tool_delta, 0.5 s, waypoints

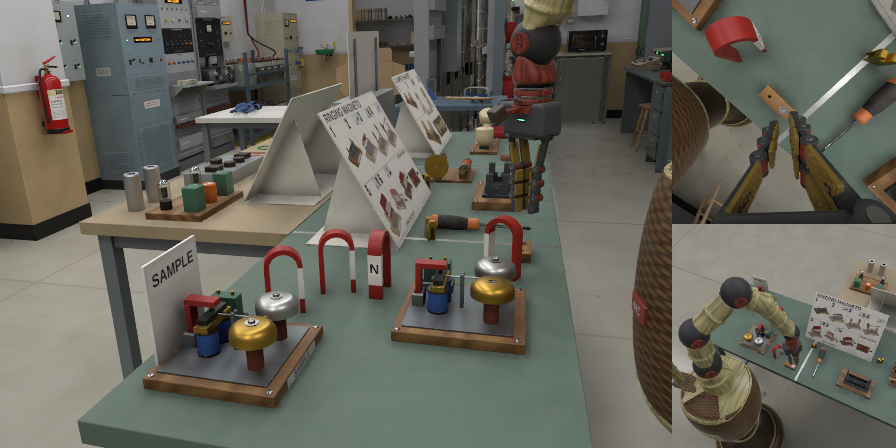R 336 303 1028, 0 100 -1, -50 1 87, 15. Base. Camera 400, -1 31 95, 100 5 0

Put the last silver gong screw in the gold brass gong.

R501500560499499495500 B500500500
